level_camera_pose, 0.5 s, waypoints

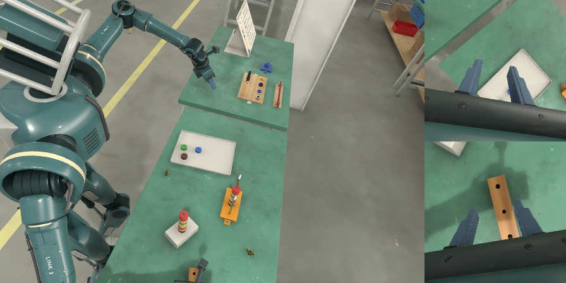R 66 973 290, 2 87 49, 100 0 -4, 56. L 97 737 1071, 44 87 20, 41 0 -91, 41. Base. Camera 1045, 10 72 69, 99 -14 0
R516743322502587549600500496056 L524684518544587520541500409041 B500500500

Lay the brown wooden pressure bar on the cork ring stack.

R519755322500587549600500499049 L524684518544587521541501409041
